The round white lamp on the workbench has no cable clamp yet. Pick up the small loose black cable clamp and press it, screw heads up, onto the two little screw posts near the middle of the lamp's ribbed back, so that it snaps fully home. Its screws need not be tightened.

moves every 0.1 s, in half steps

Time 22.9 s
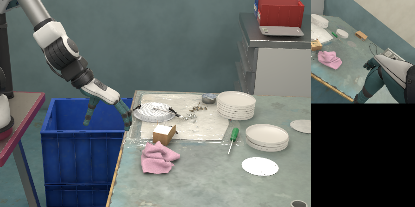C524 R466663580500600500600500494096t515488623i521606624m504606625r487607622e380547617

R498496501
Rm500498500
Ri498500500m500481499r500489501
R498498504i496500500m500456485r500458494
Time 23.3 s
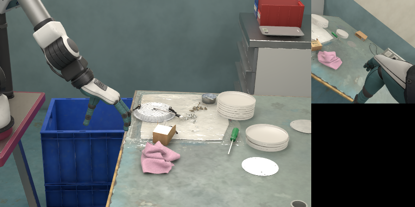C524 R466663580500600500600500494096t515488623i521606624m504601625r487605622e380547617

Ri495500500m502444462r502436467
Rm502458456r503448447
Ri498500500m502481468r502477456
Rr501496478
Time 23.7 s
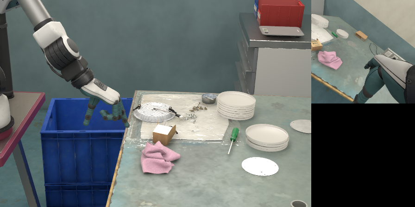C524 R466663580500600500600500494071t515488623i516604624m506544580r490540572e380547617

Rm500499494r500499493
Rt500501500i499499500m500500495r500500495
R501498506500498500500t500505501i500496501
R506502515500492500500t500506501i500496501
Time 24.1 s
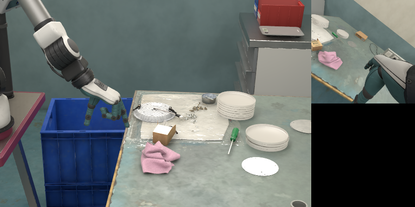C524 R467663581500600500600500495067t515491624i515602625m506543574r490540566e380547617

R514508531500486500500t500509501i500491501
R523512547500478500500
R531518561499470498500t500506500i500494500
R538522573499464498500t500505500i500495500
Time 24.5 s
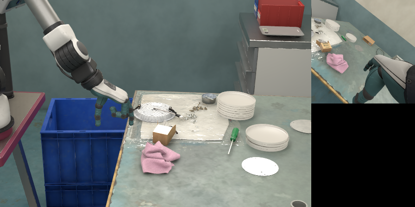C524 R472667591500600500599500512054t515499624i515594625m506543574r490540566e384548615

R539524579500462500500t500505499i500495498
R540524581500460500500t500506497i500494496
R539524579500460500500t500506494i500494493
R539526579502462499500t500505493i500495492
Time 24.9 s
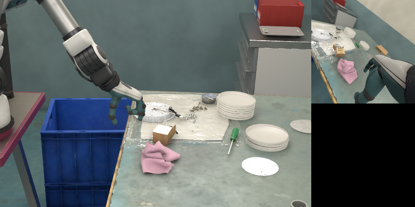C524 R481673607500600500592501540042t516507620i515585620m506543574r490540566e394550613

R542526580502462499500t500503494i500496492
R541524578500462500500t500505491i500496492
R541524583500460500500t500505491i500496492
R541526583500460500500t500505492i500496494
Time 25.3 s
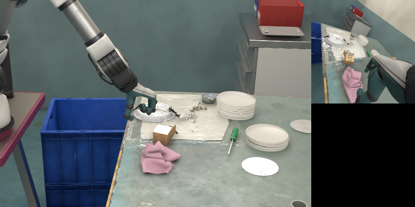C524 R489678621499600500579501561034t516513611i516580611m506543574r490540566e406555611

R541524578502460499500t500505495i500496497
R539524579502460499500t501505498i501495499
R539524579501462497500t501505499i501495500
R540526581499462498500t501505500i501495500
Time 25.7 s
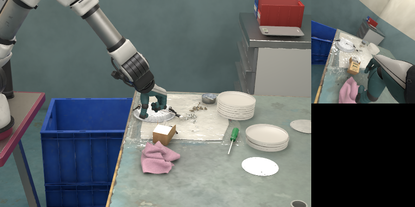C524 R499684639500600500556500583025t517519607i517574608m506543574r490540566e420562611

R541524578500462500500i500495500
R541526578500462500500t500503500i500495500
R537526576502462499500i500495500
R535526572502464499500t500502500i501495500
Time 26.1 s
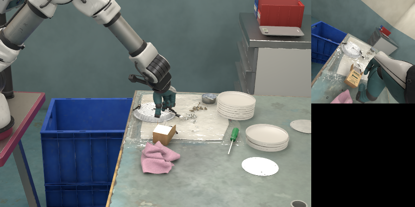C524 R508690655500600500531500595018t517523607i517568608m506543574r490540566e433571616

R533526569500466500500t501503500i501495500
R531528565500470500500t501504500i501495500e552550537
R531528561500470500500t500504500i500495500
R530528559499470498500t500504500i500495500
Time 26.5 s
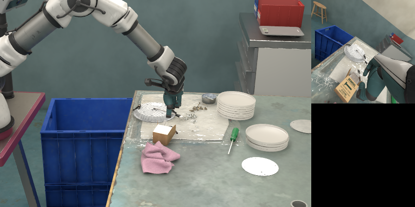C524 R515697667500600500509500600011t517527607i518562608m506543574r490540566e444581623

R529528557499472498500t500504500i500495500
R528530560502472499500t500504500i500495500
R528528556502474499500t500504500i500495500
R524522549500476500500t500504500i500495500
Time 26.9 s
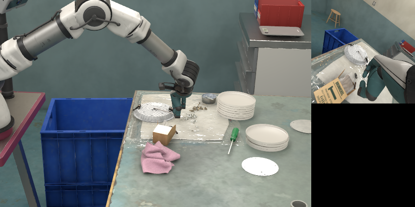C524 R521703679500600500490500599003t517532607i518556608m506543574r490540566e453593629

R517516537500482500500t501504500i501495500
R510510524500488500500t501504499i501495499
R505504513t500504499
Rt500503500
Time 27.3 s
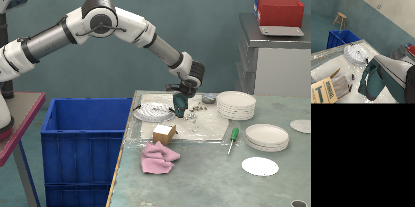C524 R523706683500600500482500598000t518537606i519551608m506543574r490540566e457600633

Rt500503500i500499500
Rt500504500
Rt500505500
Rt500505500
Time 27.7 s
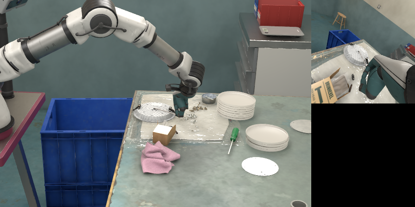C524 R523706683500600500482500598000t518540607i519552608m506543574r490540566e457600633

R498498501499498498500t500502498i500497498m500500499r500500499
Rt500502498m500500497r500500497
Rm500500498
R499500503502498499500t500500499i500499499m500500498
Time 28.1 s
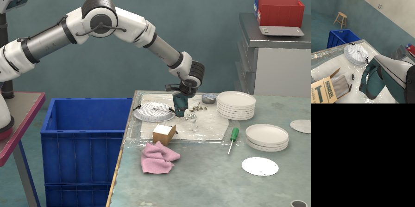C524 R523706683500600500481501598000t517540606i519551608m506543572r490540563e457600633

R496504505502492496500t500494500i499507500m500500501r500500501
R491512508503482494500t500490498i498514500m500500502r500500502
R488520511504472491500t500487501i498516500r500500503
R487526514506468490500t500490502m500500502
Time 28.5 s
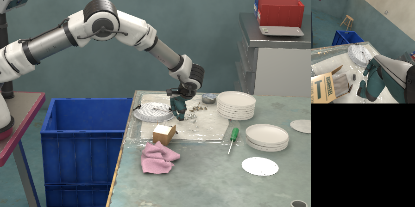C524 R522709685505600503467499594011t517529606i517566608m506543573r490540566e458602633

R486526515506466490500t500495501
R486526515505464488500i500501500e512526509
R486528515505464488500e510526510
R487526514505468488500e511526507
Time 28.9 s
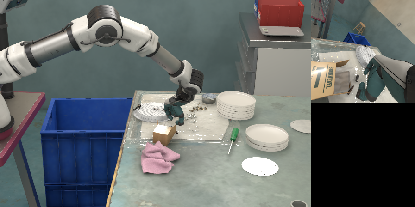C524 R520715689512599508445500583015t517526606i517568608m506543574r490540566e461607634

R488526511506472490500e511524503
R490524506503480494500
R494520501
R495516499
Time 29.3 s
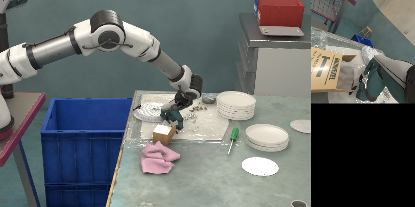C524 R519720690515598512436500576015t517526606i517568608m506543574r490540566e463611634

R496512498500500500500
hold
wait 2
R495500496
R491496492t500499500i500501502
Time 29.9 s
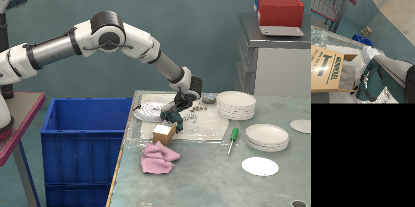C524 R518721689514598512436500576014t517526606i517568607m506543574r490540566e463611634

hold
Rt500505500i500496501
Rt500505500i500495500
hold
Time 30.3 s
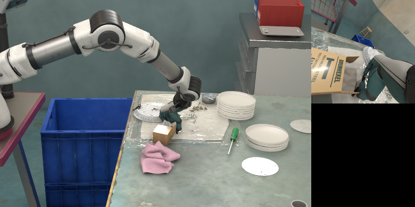C524 R517721689514598512436500576011t517529606i517565608m506543574r490540566e462610633

Rt500501500
Rt500499499i500499499m500500499r500500499
Rm500500498r500500498
Rt500500499i500498499m500500497r500500497
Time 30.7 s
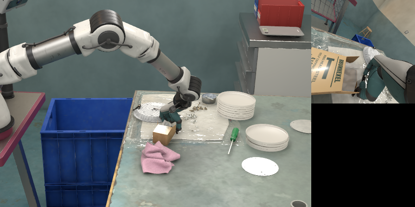C524 R517721688514598512436500576011t517528606i518565607m506543573r490540565e462610633

R501494502i500498500
R502492503498500501500m500500498
R501490506493504508500r500501499
R501492509486508520500
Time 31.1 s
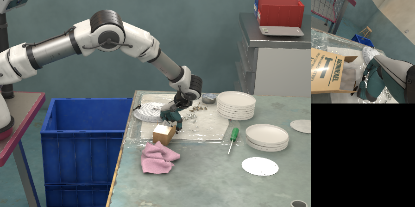C524 R518720689512599510436500577010t517529606i518564608m506543571r490540563e463611634

R501494509479514528500t500501500
R501496509474516536500
R500496507473518537500
R498498508474518538500
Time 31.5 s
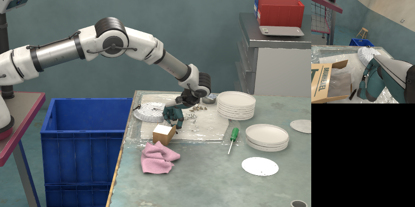C524 R517720690489599494445499583010t517529606i518564608m506543570r490541563e465620644

R498500508476522539500
R501502509478524538500
R501502506482526536500
R498502508484526537500
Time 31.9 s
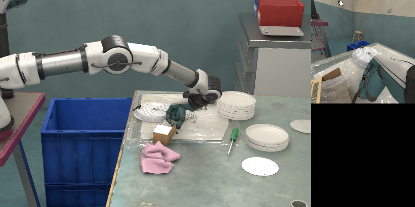C524 R517720691461591484460499592010t517529606i518564608m506543570r490541563e468637649

R499502505488522530500
R499502505490516522500
R497500502494510513500
Rt500499500i500501500
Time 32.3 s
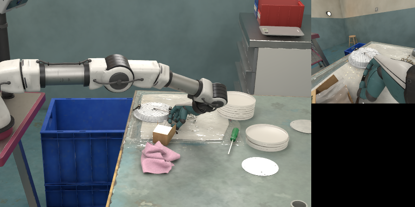C524 R516720692444581483472500596009t517529606i518564608m506543570r490541563e468652651

R497496499t500496500i500504500
hold
Rt500498500m500500501r500500501
Rm500500502
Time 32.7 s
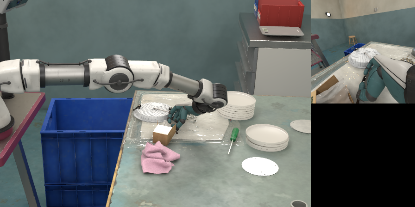C524 R516720692444581483472500596015t517526606i518567608m506543571r490541563e468652650

hold
hold
hold
R498496501
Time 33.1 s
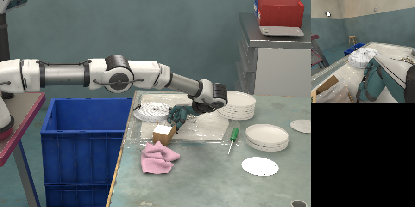C524 R516720692444581483472500596015t517526606i518568608m506543572r490541564e468652650

R497494502
Rr500499501
Rm500500501r500499502
hold
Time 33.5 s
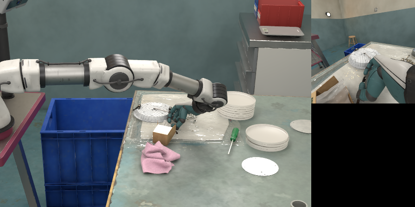C524 R516720692444581483472500596015t517526606i518568608m506543572r490540564e468651650

Rm500500502
Rr500500501
R498490501501500497500
R498482501503500494500t500505500i500495500
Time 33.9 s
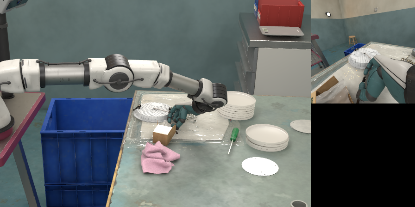C524 R516720692444581483472500596015t517526606i518568608m506543574r490540566e468650650

R501476502507500480500
R502478503510500466500i500495500
R500478504512500456500t500502500i500495500
R500482504514500453500i500495500
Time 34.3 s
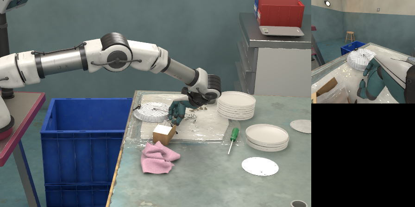C524 R517716693462592489472500596007t517531606i518562608m506543574r490540566e467629647

R502482503515500450500t500502500i500495500e472386475
R502484503514500453500t500503500i500495500e472406475
R500484504512500461500t500504500i500495500e476430475
R501488502509500472500t500504500i500495500
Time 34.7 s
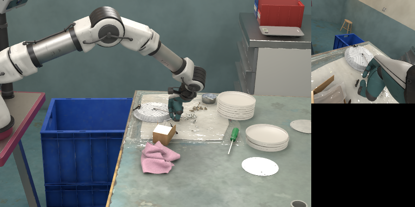C524 R519714694493600498472500596001t517534606i519556608m506543574r490540566e461608641

R501492502504500484500t500503500i501495499
Rt500503500
Rt500503500
Rt500503500i500499500
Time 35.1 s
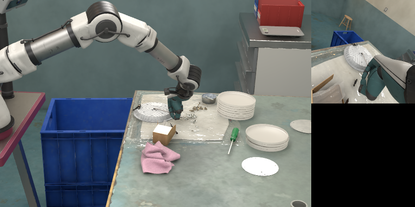C524 R519713695500600500472500596000t517537606i519552607m506543574r490540566e460605640

Rt500504500
Rt500505500
Rt500501499i500499499
Rt501502498i501497498m500500498r500500498
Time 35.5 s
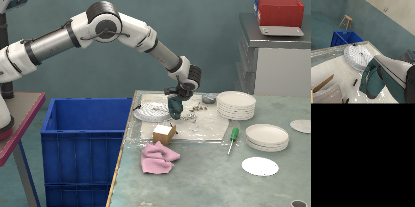C524 R519713694500600500472500596000t517540607i519552608m506543574r490540566e460605640

R497498499500502500500m500500497r500500497
R494504497500508500500m500500497
R490508494502516499500i500497499m500500497r500500497
R486512492502520499500t500502499m500500497r500501498
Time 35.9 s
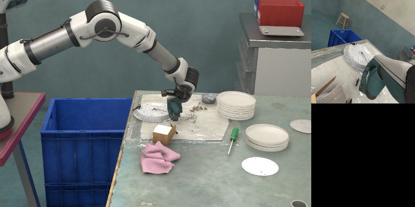C524 R519715694500600500477500597000t518540606i520551607m506543571r490540563e459604639

R485514490500520500500r500501498
R485514495500514500500m500501498
R489512497
R496510500
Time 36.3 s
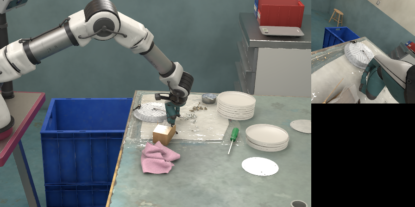C524 R516718692500600500487500599000t517540606i519551608m506544568r490541561e459603636

R501508502
R506504503i500498499
R508502502t500502499
R509502504t501507496i501494496
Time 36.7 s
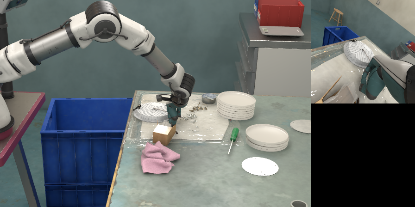C524 R517719693500600500487500599000t517540606i519551607m506544568r490541561e459604636

R506500503t502513492i502488492m500500499r500500499
R508500502t503515491i503487491m500500497r500501497
R508498502
R508498502m500500497r500501497
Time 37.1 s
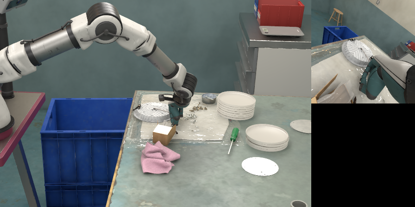C524 R520719693500600500487500599000t517540606i520550607m507544565r490542558e460606637

R506496503m500501498r500501498
R505490501t502513492i502488492m500501498r500501498
R504486502t502511494i502491494
R500486500500498493500t501505497i501497497m500499501r500499501
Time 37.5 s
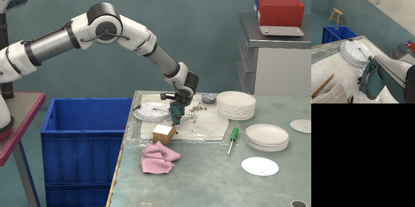C524 R521718694501600500487500599000t517540606i520550607m507545563r490543556e460606638

R497488499503496485500t500495501i498509500m500500506r500499505
R496488500504494475500t500489500i498516501m500497509r500496507
R496490500505492469500t500488500i498516501m500499508r500498507
R494488501508492465500t500490502i499510501r500499505
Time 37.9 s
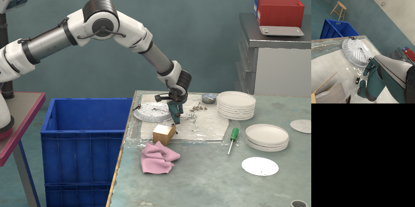C524 R521716694519598504482500598009t517530606i518566608m507543572r490540564e458601633

R495488499508492465500t500494501i499504500m500501503e492484447
R495490499506494471500r500500502
R496490500504496479500
R497494499502498487500
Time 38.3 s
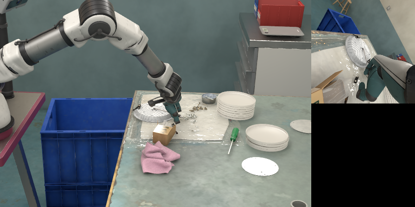C524 R521714694536593508479500598015t517526607i517568608m507544574r490540566e457599623

hold
R498498501500500500500
hold
hold
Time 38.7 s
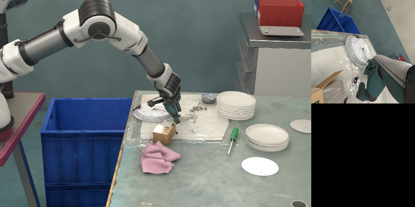C524 R521714694537593508478500598015t517526607i517568608m507544574r490540566e457599621

R496504500500502500500
R491510501500506500500
R490518499500508500500
R490520499500508500500
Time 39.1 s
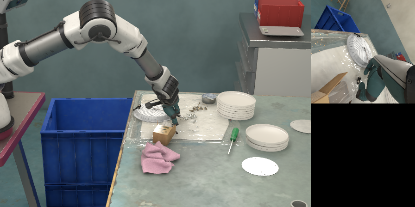C524 R520717693537593507482500598015t517526607i517568608m507544574r490540566e457600620

R493520500
R496516500
R500510500
R498506501
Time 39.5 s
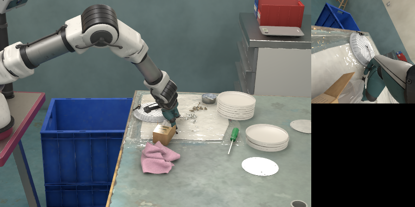C524 R520721693537593506484500599015t517526607i517568607m507544574r490540566e459603618

R498502501
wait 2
R496500500
R496498500t500505500i500496501
hold
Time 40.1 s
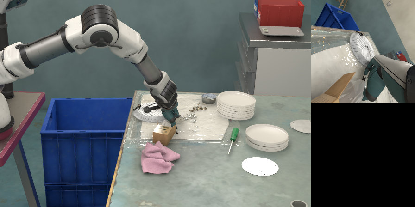C524 R519720693537593506484500599012t517528607i517566608m507544574r490540566e459603618

Ri500495501
Rt500502500i500495500
Rt500497500i500499500
Rt500500499i500498499m500500499r500500498
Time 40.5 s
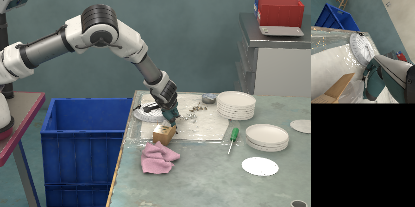C524 R519720693537593506484500599010t517529607i518564608m507544574r490540566e459603618

Rt500501498m500500497r500500497
R498496501t500503499i500497499
R498488501m500500497r500500497
R498476501m500500497r500500497
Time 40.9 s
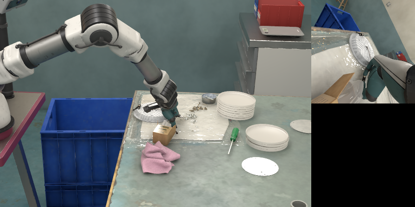C524 R519719693537593506484500599009t517529607i518563608m507544571r490540563e459603618

R498466501t500501499m500500497
R498464501m500500497r500501498
R498470501
R498482501
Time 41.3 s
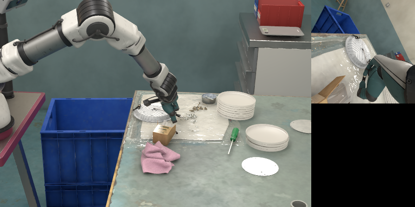C524 R519714693537593506484500599009t517529606i518563608m507544568r490541560e456598619

hold
hold
hold
R496488505498494501500
R493478508498484504500
